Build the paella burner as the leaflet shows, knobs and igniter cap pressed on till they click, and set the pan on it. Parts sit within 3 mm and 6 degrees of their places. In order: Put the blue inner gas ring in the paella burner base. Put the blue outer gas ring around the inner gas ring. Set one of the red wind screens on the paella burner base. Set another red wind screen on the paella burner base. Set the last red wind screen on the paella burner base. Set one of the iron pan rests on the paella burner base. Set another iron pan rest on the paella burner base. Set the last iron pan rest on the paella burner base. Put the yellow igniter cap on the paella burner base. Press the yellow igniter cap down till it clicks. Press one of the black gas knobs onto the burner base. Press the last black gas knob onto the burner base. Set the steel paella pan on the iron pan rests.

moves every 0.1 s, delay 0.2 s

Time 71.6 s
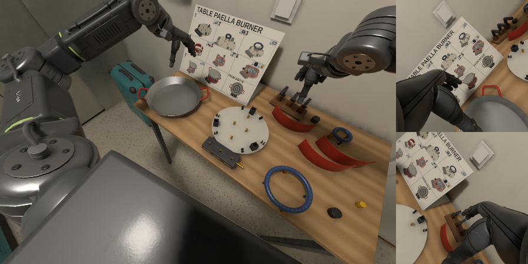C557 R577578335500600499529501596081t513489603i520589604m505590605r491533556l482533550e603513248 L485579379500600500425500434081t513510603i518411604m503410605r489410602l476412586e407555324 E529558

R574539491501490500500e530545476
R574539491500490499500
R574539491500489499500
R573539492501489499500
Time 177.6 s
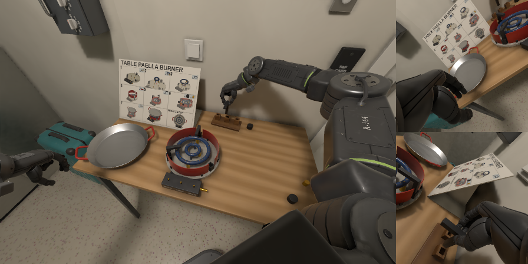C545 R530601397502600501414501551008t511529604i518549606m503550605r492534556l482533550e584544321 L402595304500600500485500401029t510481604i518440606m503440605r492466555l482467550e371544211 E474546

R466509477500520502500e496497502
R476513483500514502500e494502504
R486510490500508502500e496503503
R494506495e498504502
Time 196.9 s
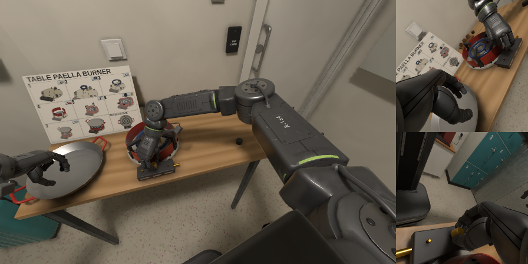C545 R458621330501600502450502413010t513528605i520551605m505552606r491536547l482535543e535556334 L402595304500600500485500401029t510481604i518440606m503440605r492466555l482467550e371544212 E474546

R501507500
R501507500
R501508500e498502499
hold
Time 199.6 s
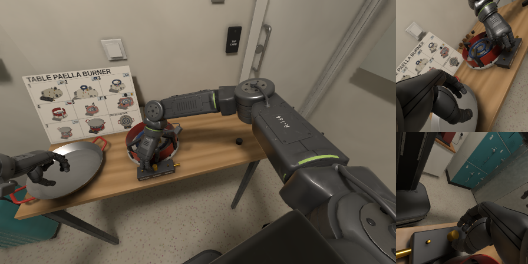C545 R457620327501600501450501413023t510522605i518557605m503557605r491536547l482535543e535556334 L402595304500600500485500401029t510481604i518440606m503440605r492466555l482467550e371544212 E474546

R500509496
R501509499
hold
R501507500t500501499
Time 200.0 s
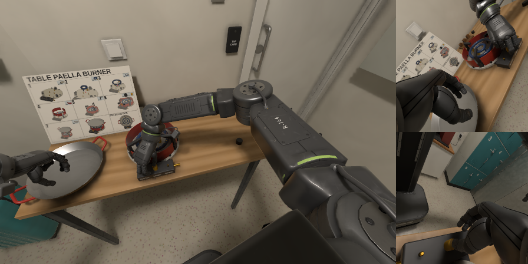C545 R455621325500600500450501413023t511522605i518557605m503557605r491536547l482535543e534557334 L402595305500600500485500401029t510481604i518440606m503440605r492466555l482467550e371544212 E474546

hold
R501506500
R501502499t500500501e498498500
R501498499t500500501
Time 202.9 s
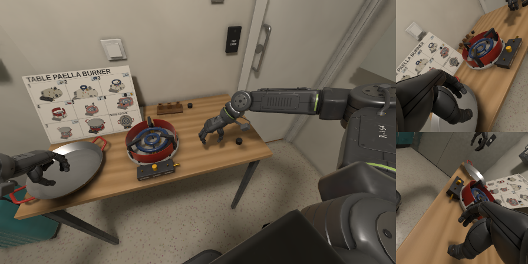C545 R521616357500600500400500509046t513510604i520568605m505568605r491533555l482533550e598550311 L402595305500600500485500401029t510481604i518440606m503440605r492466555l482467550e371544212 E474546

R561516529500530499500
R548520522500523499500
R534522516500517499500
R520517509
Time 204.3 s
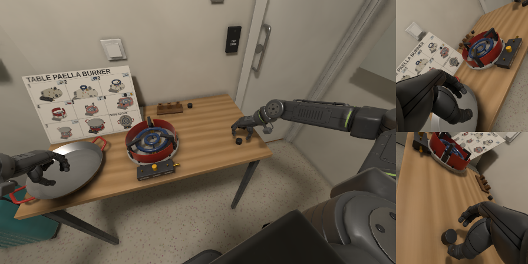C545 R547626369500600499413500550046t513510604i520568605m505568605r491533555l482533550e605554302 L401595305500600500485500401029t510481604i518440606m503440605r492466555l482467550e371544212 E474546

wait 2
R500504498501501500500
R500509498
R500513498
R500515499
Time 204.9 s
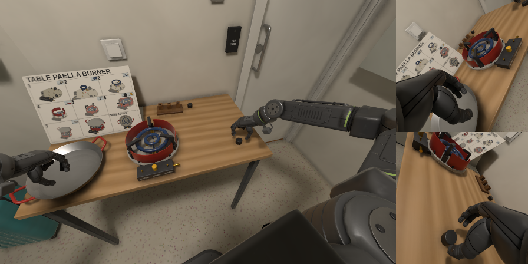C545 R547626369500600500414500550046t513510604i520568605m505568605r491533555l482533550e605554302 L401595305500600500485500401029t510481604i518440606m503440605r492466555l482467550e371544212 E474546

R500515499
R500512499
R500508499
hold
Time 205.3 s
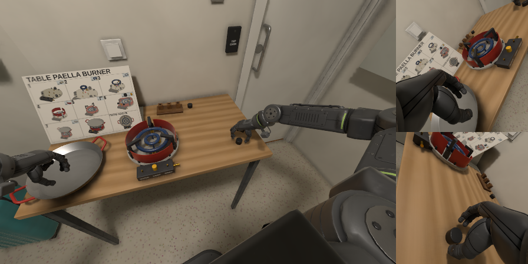C545 R547632369500600500414500551046t513510604i520568605m505568605r491533555l482533550e604555304 L401595305500600500485500401029t510481604i518440606m503440605r492466555l482467550e371544212 E474546

hold
hold
hold
Rt500506500i500495500m500495500
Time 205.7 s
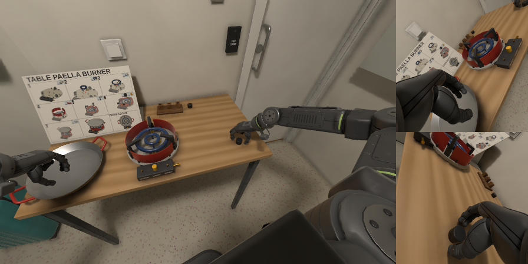C545 R547633369500600500414500551045t513510604i520568605m505568605r491533555l482533550e604555304 L401595305500600500485500401029t510481604i518440606m503440605r492466555l482467550e371544212 E474546

hold
Ri500495500m500495500
Rt500504500i500496500m500495500
Rt500504500i500496500m500495500
Ri500496500m500495500
Rt500504500i500496500m500495500
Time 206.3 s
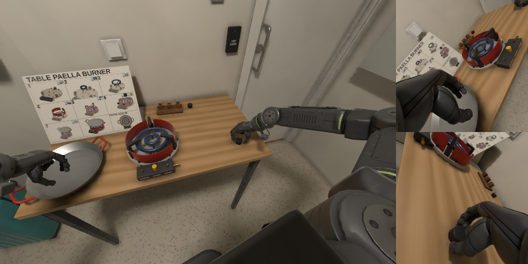C545 R547633369500600500414500551033t513516604i520562605m505562605r491533555l482533550e604555304 L401595305500600500485500401029t510481604i518440606m503440605r492466555l482467550e371544212 E474546

Rt500504500i500496500m500495500
Rt500501500i500496500m500499500
Rt500499500i500496500
Rt500502500i500501500m500498499
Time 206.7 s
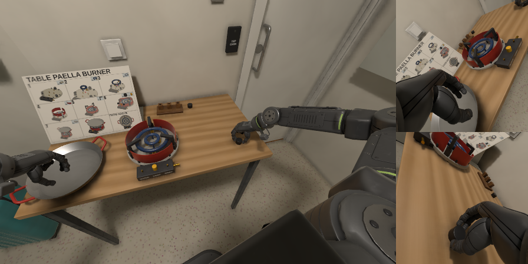C545 R546633369500600500414500551026t513519605i520557605m505557606r491533555l482533550e604555304 L401595305500600500485500401029t510481604i518440606m503440605r492466555l482467550e371544212 E474546

Rt500508499i500499500m500495499l500500499
Rt501512498i500498499m500494498r500500498l501500498
Rt500510498i500496499
Rt500510498i499496499m500494498r500500497l501500498
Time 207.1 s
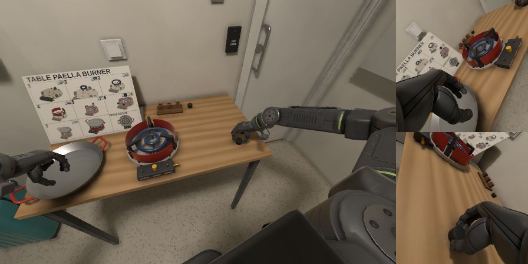C545 R547633369500600500414500551024t513520605i520557605m505557606r491533554l482533549e604555304 L401595305500600500485500401029t510481604i518440606m503440605r492466555l482467550e371544212 E474546

Ri499496499l501500498
Rr500500498
Rr500500498l500500498
Rt501511497m500493498r500500498l500500498
Rr500500498
R500498499i500496499r500501498l500501498
R500492499r500501498
R499484498t500511497i499495499
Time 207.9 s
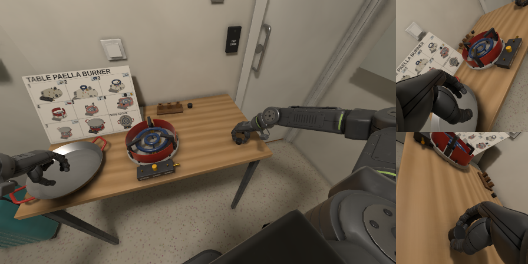C545 R546633369500600500414500551024t513520604i520556605m505556606r492533550l482533545e604555304 L401595305500600500485500401029t510481604i518440606m503440605r492466555l482467550e371544212 E474546

R492478495501504500500t500512497r500501499l500501499
R483475491500509500500r500501499
R469476483500515500500m500492497
R456478478500521500500t501513497r500501499l500501499
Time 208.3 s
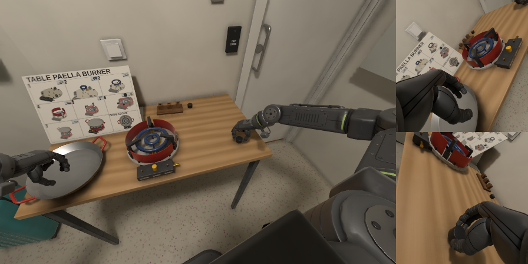C545 R545628368500600501415500553023t513520604i520556605m505557606r492534548l482534543e605554302 L401595305500600500485500401029t510481604i518440606m503440605r492466555l482467550e371544212 E474546

R445482473500526500500r500501499e490494514
R438484470500529500500e480493526
R435486469501531501500e468492536
R434487469502532502500e454492545
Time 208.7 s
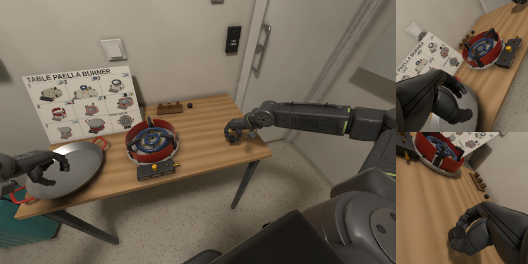C545 R530622361501600499430502571023t513520604i520556605m506556606r492535547l481535543e603553305 L401595305500600500485500401029t510481604i518440606m503440605r492466555l482467550e371544212 E474546

R434488469502533502500
R434488469502533502500
R434489468501533502500e413493549
R433490467500532501500e394470543
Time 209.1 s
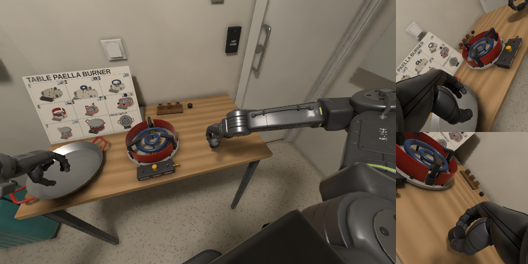C545 R508618351501600500460500592023t513520604i520556605m506556606r492536547l481535542e586550321 L402595305500600500485500401029t510481604i518440606m503440605r492466555l482467550e371544212 E474546

R434491467500531500500e376446528
R438493469501531500500e372438509
R446497472501528499500e385449492
R454502477501524500500e405468483
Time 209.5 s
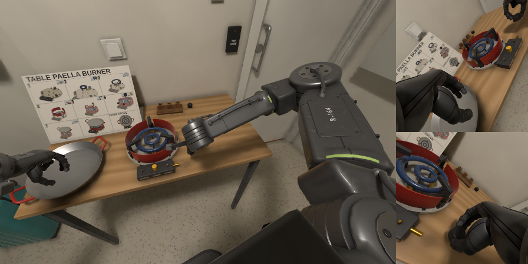C545 R483615339499600499500501600023t513520604i520556605m506556606r492536547l481535542e549537333 L402595305500600500485500401029t510481604i518440606m503440605r492466555l482467550e371544212 E474546

R466509482501518500500e430485483
R478514488500512500500e450496486
R489511493e471500491
R495506497
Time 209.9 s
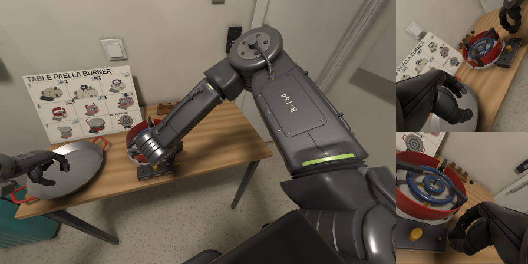C545 R471617333500600501523499597023t513520604i520556605m506556606r492536547l481535542e522529328 L402595305500600500485500401029t510481604i518440606m503440605r492466555l482467550e372544212 E474546

hold
hold
hold
hold
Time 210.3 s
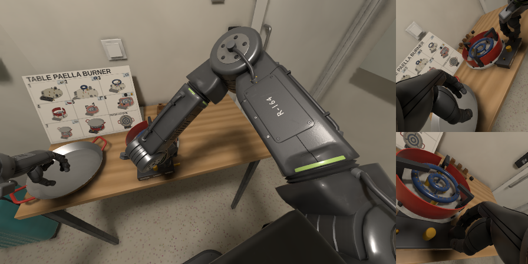C545 R468619332500600500526500597023t513520604i520556605m506556606r492536547l481535542e519529327 L402595305500600500485500401029t510481604i518440606m503440605r492466555l482467550e371544212 E474546

hold
R503500500
hold
hold
R502499500500501500500
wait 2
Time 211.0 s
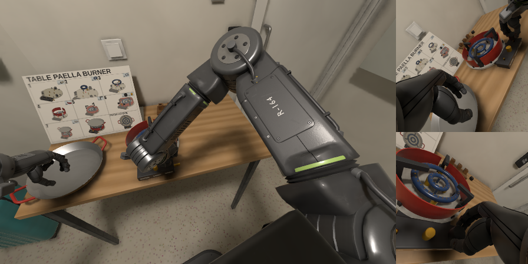C545 R469619332500600500526500597023t513520604i520556605m506556606r492536547l481535542e519529327 L402595305500600500485500401029t510481604i518440606m503440605r492466555l482467550e371544212 E474546

hold
R501500501500500499500
R501501501
R501503501500500499500
R501505500500500499500
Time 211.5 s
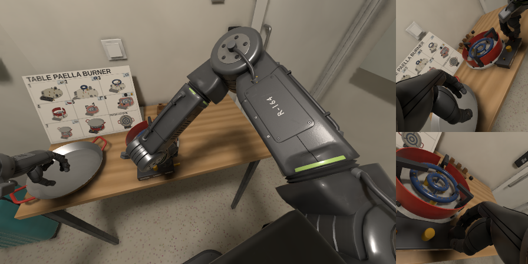C545 R469619333501600500527500596023t513520604i520556605m506556606r492536547l481535542e519529327 L402595305500600500485500401029t510481604i518440606m503440605r492466555l482467550e371544212 E474546

R501506500
R501507500
R501507499
R501507499
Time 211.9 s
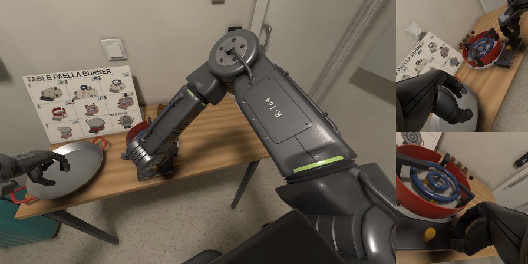C545 R469621333502600500527499596023t513520604i520556605m506556606r492536547l481535542e518530327 L402595305500600500485500401029t510481604i518440606m503440605r492466555l482467550e371544212 E474546

R501507499
R501508500
R501506500
hold
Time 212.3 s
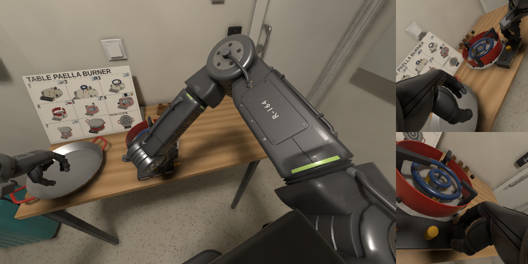C545 R469624333502600500527499596023t513520604i520556605m506556606r492536547l481535542e517532328 L402595305500600500485500401029t510481604i518440606m503440605r492466555l482467550e371544212 E474546

hold
hold
R501503500t500516496i500494498m499490496l500500501
R501505500t501525492i499489497m499486494r500500501
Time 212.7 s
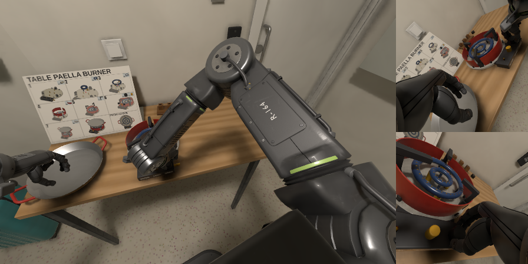C545 R469625333502600500527499596023t513520604i520556605m506556605r492536547l481535542e517533328 L402595305500600500485500401029t510481604i518440606m503440605r492466555l482467550e371544212 E474546

R501507499t502530489i499487496m499484493
R501508499r500501500
R502509500
R502510500
R502509500
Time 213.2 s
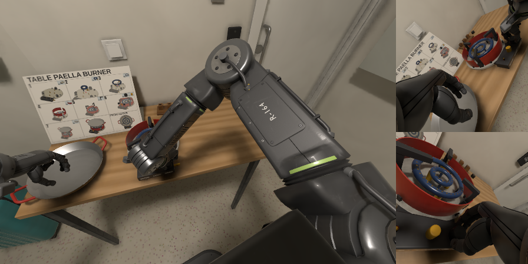C545 R468625333502600501527499596022t513521604i521555605m505556605r492536548l481535543e517534328 L402595305500600500485500401029t510481604i518440606m503440605r492466555l482467550e371544213 E474546

hold
R502504500
R502500500
hold
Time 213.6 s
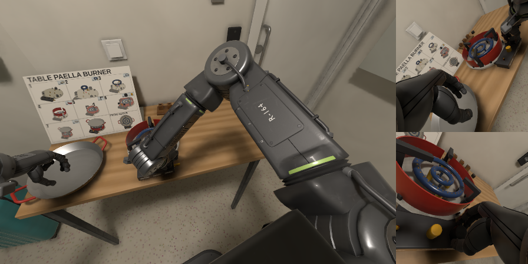C545 R469626334502600501527499596021t513521604i521554604m505555604r492537547l481535543e517534329 L402595305500600500485500401029t510481604i518440606m503440605r492466555l482467550e371544213 E474546

R502500499
hold
hold
Rt499511497i500503500m500501499l501500499
Rt496491499i500505499m501506499
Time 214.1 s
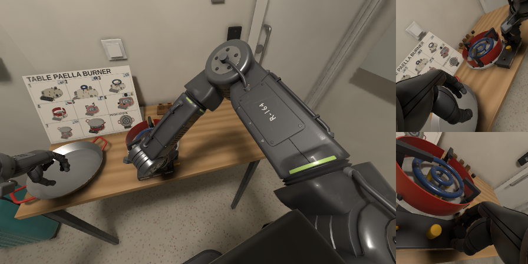C545 R469626333502600500527499596022t513520604i521555605m505555605r492537547l481535543e517534328 L402595305500600500485500401029t510481604i518440606m503440605r492466555l482467550e371544212 E474546

Rt496488499i500506499
Rt496486500i500506499m501506499
Rt498494500i500506500m500505500
Rt500502500i498502501m498502501
Rt500506500i497499501
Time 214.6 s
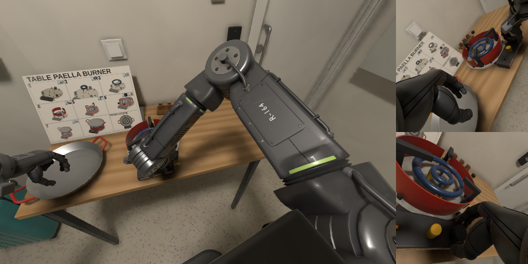C545 R469626333502600500527499596042t509508604i521562604m506563604r492537547l482535542e517534328 L402595305500600500485500401029t510481604i518440606m503440605r492466555l482467550e371544212 E474546

Ri497498501m498498501
hold
Rt500502500
hold
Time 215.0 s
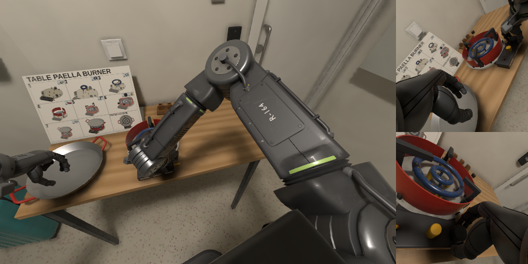C545 R469626333502600500527499596036t509514604i518562605m504562605r492537547l482535542e517534328 L402595305500600500485500401029t510481604i518440606m503440605r492466555l482467550e371544212 E474546

hold
R501491500e500493498
R501483500e502487497
R501474500e505480496
R501469500e505473493
R501462500e505466489
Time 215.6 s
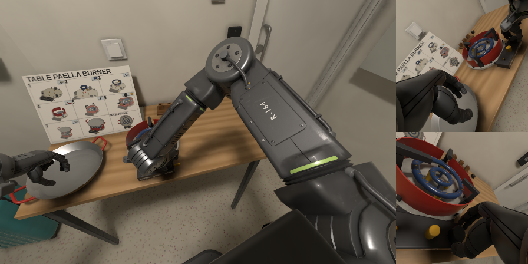C545 R469623333502600500527499596034t509515604i518562605m503562605r492537547l482535542e518530327 L402595305500600500485500401029t510481604i518440606m503440605r492466555l482467550e371544212 E474546

R501458499e508464488
R501459499e508465486
R501464499e506468485
R501476500e503477488
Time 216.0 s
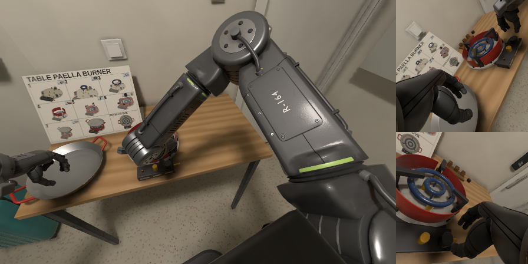C545 R469610333502600500527499596034t509515604i518562605m503562605r492537547l482535542e520519323 L402595305500600500485500401029t510481604i518440606m503440605r492466555l482467550e371544212 E474546

hold
hold
hold
hold
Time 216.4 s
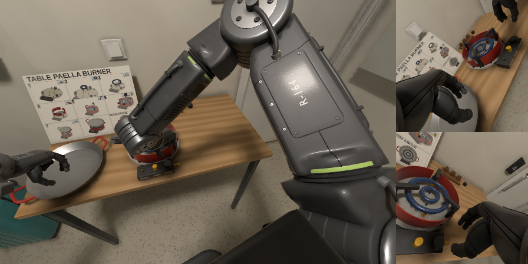C545 R469602333502600500527499596034t509515604i518562605m503562605r492537547l482535542e521513320 L402595305500600500485500401029t510481604i518440606m503440605r492466555l482467550e371544212 E474546

hold
R502499499 B503502502
B512506507
R500500500 B523512515
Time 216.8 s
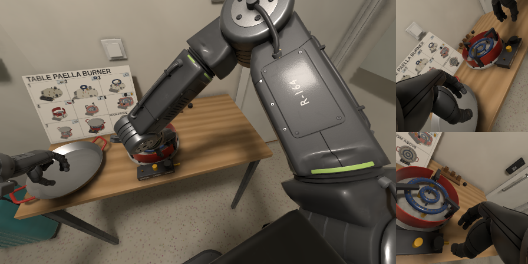C545 R469602333502600500527499596034t509515604i518562605m503562605r492537547l482535542e520512320 L402595305500600500485500401029t510481604i518440606m503440605r492466555l482467550e371544212 E474546

B534519522
B542524527
B547526530
B548527531
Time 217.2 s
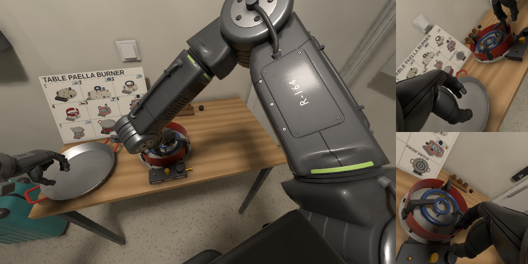C545 R468602333502600500527499596034t509515604i518562605m503562605r492537547l482535542e520513320 L401595305500600500485500401029t510481604i518440606m503440605r492466555l482467550e370544212 E474546

B545525529
B539522525
B530517520
B519510513
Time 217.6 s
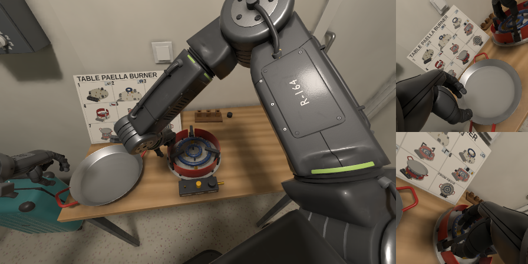C545 R469602333502600500527499596034t509515604i518562605m503562605r492537547l482535542e522512319 L402595304501600500485500401029t510481604i518440606m503440605r492466555l482467550e372544211 E474546

hold
hold
hold
hold
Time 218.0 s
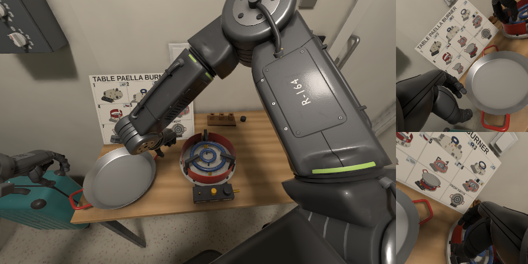C545 R470602332502600500527499596034t509515604i518562605m503562605r492537547l482535542e522512320 L402595304500600500485500401029t510481604i518440606m503440605r492466555l482467550e372544211 E474546

hold
hold
hold
hold
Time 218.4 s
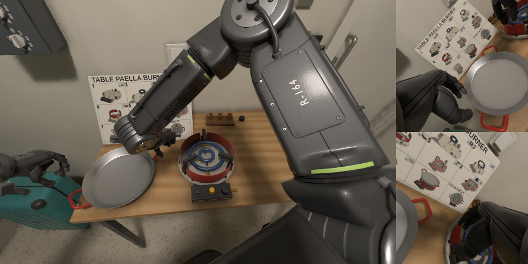C545 R469602333502600500527499596034t509515604i518562605m503562605r492537547l482535542e521513320 L402595305501600500485500401029t510481604i518440606m503440605r492466555l482467550e372544212 E474546

R509493505500499500500t503497500i502505500m502505500r500497508l501498508
R516487513500497500500t503495500i502507500m502507500
R528486524500495500500
R540488532500492501500r500500502l500500502
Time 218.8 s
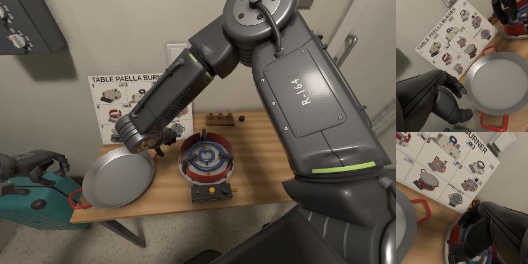C545 R471601335502600500526499597040t511513604i519565605m505566605r492534553l483533548e524511321 L402595305500600500485500401029t510481604i518440606m503440605r492466555l482467550e371544212 E474546

R550494540500490501500r500500501e561497506
R556498546500489501500e571508508
R559502548500489500500e582528511
R560504550500489500500e590546509
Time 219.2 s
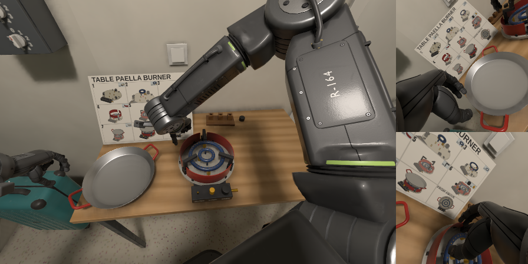C545 R485598347501600500515500599046t512510604i520568605m505569605r492534555l483533550e544510323 L402595305500600500485500401029t510481604i518440606m503440605r492466555l482467550e371544212 E474546

R561507550501489500500e591557502 L501500500
R562509551501489500500e581562494
R562513550501489500500e572560486
R562516550501489500500e558556482
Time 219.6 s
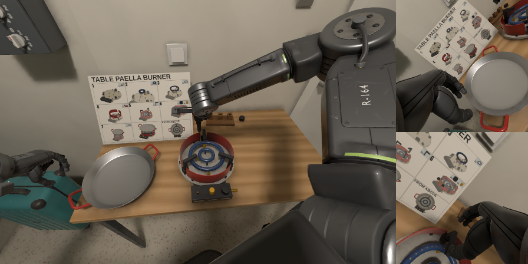C545 R505600364501600499502501600046t512510604i520569605m505569605r492534556l483533550e573527324 L402595305500600500485500401029t510481604i518440606m503440605r492466555l482467550e371544212 E474546

R561518550501489500500
R561518550501489500500
R560518549501489501500
R559518549501489501500
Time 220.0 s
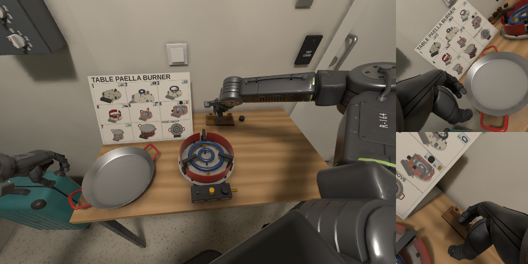C545 R528606383501600499487501599046t512510604i520569605m505569605r492534556l483533550e590542318 L401595305500600500485500401029t510481604i518440606m503440605r492466555l482467550e371544212 E474546

R558519549501489501500
R556521548501489501500
R551525544502490501500
R543528539502491501500
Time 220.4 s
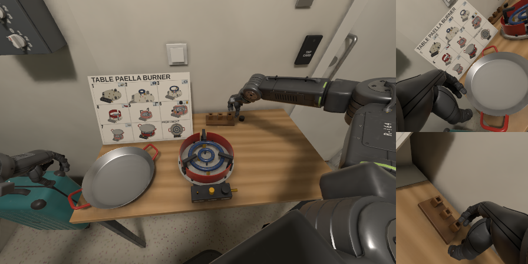C545 R547614399500600498474502596046t512510604i520569605m505569605r492534556l483533550e593547316 L401595305500600500485500401029t510481604i518440606m503440605r492466555l482467550e371544212 E474546

R532529530502494500500
R522527521502496500500
R512519512
hold
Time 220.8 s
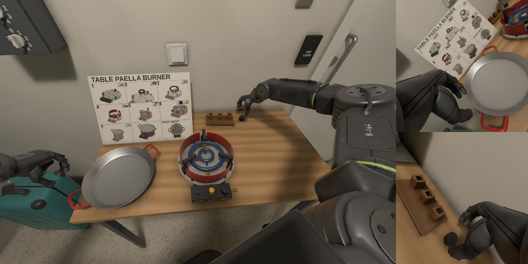C545 R558622408500600499467501594046t512510604i520569605m505569605r492534556l483533550e588553319 L401595305500600500485500401029t510481604i518440606m503440605r492466555l482467550e371544212 E474546

hold
hold
hold
hold
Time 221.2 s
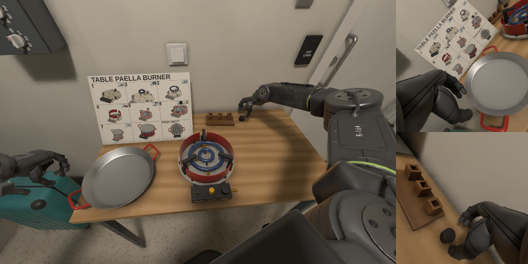C545 R559625409500600500466500594046t512510604i520569605m505569605r492534556l483533550e587555320 L401595305500600500485500401029t510481604i518440606m503440605r492466555l482467550e371544212 E474546

hold
hold
R497499498
hold
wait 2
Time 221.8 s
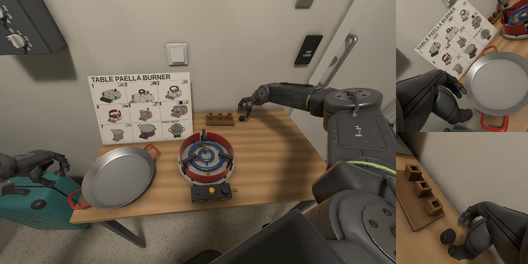C545 R559625409500600500466500594046t512510604i520569605m505569605r492534556l483533550e587554321 L401595305500600500485500401029t510481604i518440606m503440605r492466555l482467550e371544212 E474546

hold
R499503498
R499508498500499500500
R499513498
R499516499
